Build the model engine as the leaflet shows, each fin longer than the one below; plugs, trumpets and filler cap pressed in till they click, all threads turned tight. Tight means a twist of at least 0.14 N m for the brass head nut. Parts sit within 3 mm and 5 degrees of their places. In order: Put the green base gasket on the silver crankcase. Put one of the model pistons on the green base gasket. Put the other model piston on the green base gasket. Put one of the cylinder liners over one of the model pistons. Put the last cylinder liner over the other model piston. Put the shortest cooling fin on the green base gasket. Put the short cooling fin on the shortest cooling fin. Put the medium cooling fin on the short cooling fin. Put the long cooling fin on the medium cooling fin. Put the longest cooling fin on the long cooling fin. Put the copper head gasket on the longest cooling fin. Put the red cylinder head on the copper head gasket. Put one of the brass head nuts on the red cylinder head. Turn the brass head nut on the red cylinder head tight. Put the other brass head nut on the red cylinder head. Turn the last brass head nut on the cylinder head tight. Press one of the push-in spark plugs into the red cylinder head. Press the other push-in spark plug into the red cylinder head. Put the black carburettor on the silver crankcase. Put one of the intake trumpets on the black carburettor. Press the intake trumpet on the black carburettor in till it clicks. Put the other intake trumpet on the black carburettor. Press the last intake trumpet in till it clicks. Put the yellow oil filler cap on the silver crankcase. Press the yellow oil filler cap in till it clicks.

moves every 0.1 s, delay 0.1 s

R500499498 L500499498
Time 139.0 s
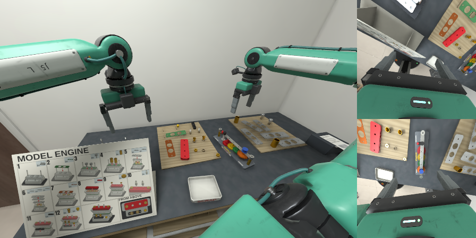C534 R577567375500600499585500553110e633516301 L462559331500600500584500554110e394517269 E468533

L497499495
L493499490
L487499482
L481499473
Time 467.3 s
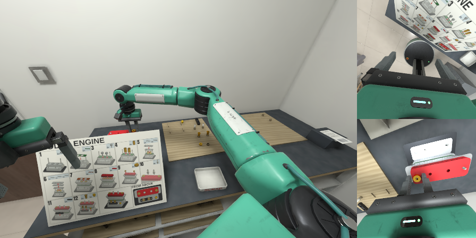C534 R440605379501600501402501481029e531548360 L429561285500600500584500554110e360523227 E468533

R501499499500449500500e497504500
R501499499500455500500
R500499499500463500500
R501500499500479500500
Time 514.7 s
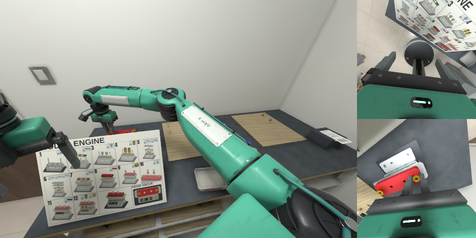C534 R409605375501600501403501522019e497546345 L429562285500600500584500554110e360523227 E468533

R501499499500553500500
R501499499501552500500
R501499499501552500500e495499497
R500499499500553500500
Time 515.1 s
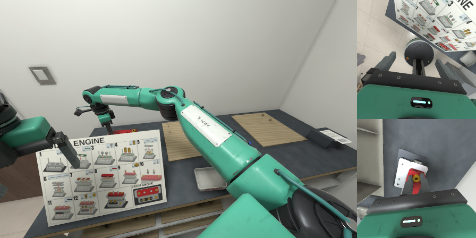C534 R409605375501600502449499586019e497544344 L429561285500600500584500554110e360523227 E468533

R500499500500553501500e495498496
R500499500501552501500
R500499500501552500500
R500498500501552500500e495500496
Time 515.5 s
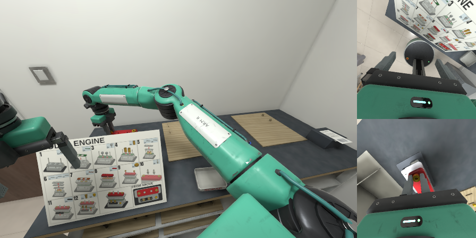C534 R409605375502600501526498596019e496542344 L429561285500600500584500554110e360523227 E468533

R500498500501553501500
R500498500501552501500e497498497
R501498500501552501500
R501498500501553500500e496498496
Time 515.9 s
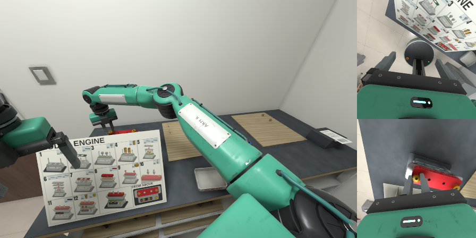C534 R409605375502600501588498548019e496541343 L429562285500600500584500554110e360523227 E468533

R501498500501553500500
R501498500501552500500e495498496
R501498500501553500500
R501498500501552500500
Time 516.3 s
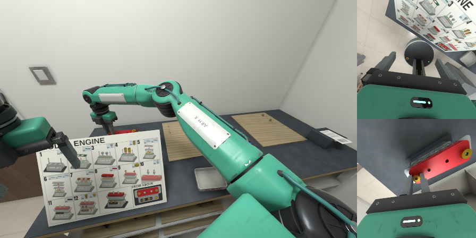C534 R409605375502600500595498470019e495539342 L429562285500600500584500554110e360523227 E468533

R501498500501553500500e495499496
R501498500500552500500
R501498500501552500500e496497495
R501498500501549500500
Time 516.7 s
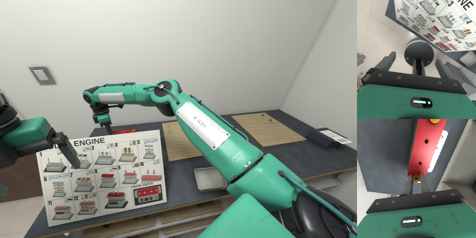C534 R409605375501600500545499411019e495538341 L429562285500600500584500554110e360523227 E468533

R501498500501543501500
R501498500500530501500e497499497
R502498500500514500500
hold
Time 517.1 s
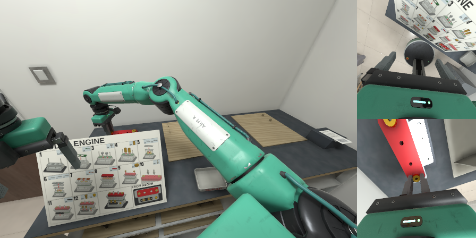C534 R409605375501600500492500400019e494536340 L429562285500600500584500554110e360523227 E468533

hold
hold
R501498499500500500510
hold
hold
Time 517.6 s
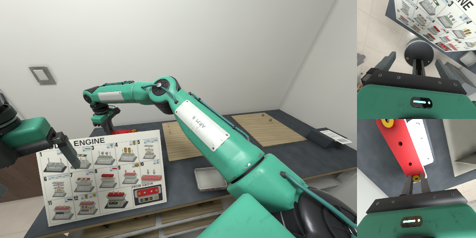C534 R409605375501600500490500400029e494535340 L429562285500600500584500554110e360523227 E468533

R502500499
R502500499500491500500
R502499499500476500500
R502499499500463500500
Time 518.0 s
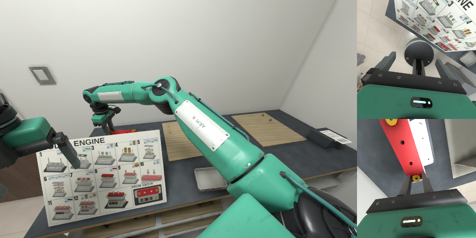C534 R409605375501600500501500400029e494536340 L429562285500600500584500554110e360523227 E468533

R502499500500454501500e499507502
R502499500500450501500
R502499499500448500500
R502499499500448500500e496507500
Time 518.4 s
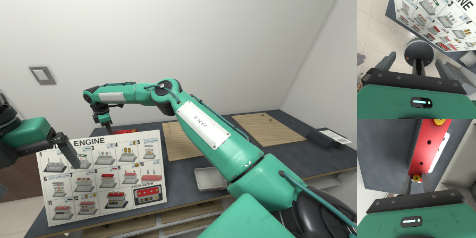C534 R409605375501600500566500425029e495537341 L429562285500600500584500554110e360523227 E468533

R502499500500448500500
R501499499500447500500
R502500499500448500500e497508501
R502499500500448500500
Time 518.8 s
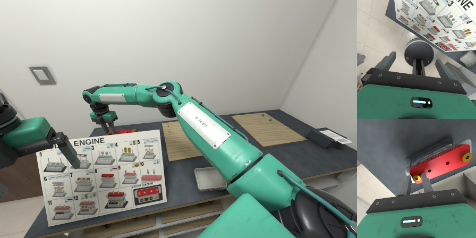C534 R409605375502600501600499496029e496540342 L429562285500600500584500554110e360523227 E468533

R502498500500448500500e497506500
R501499499500448500500
R501499499500448500500
R502500499500447500500e497505500
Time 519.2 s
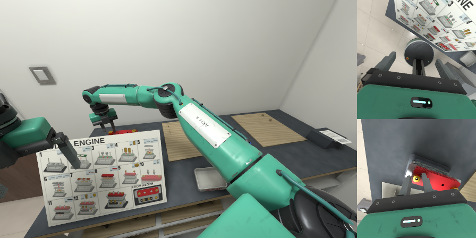C534 R409605375501600501573498569029e496541343 L429562285500600500584500554110e360523227 E468533

R502499500500447500500
R501498499500448500500
R501499499500448500500e497507500
R502499500500448500500
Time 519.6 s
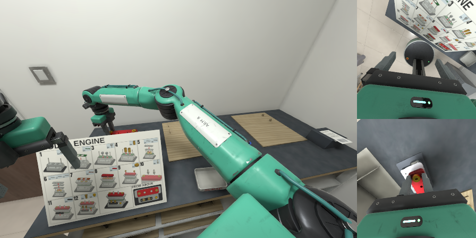C534 R409605375501600501501499600029e497543344 L429562285500600500584500554110e360523227 E468533

R502499500500448500500e497506500
R502499499500448500500
R501499499500448500500e497506499
R501499499500448500500
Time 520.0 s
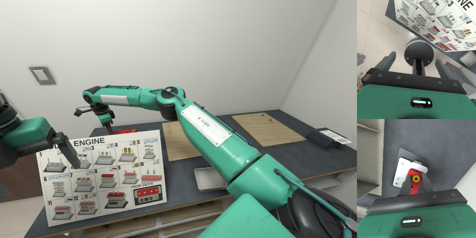C534 R409605375501600501436499577029e497544345 L429562285500600500584500554110e360523227 E468533

R501499499500448500500e497503498
R502499500500447500500
R502498499500448500500
R502499499500448500500
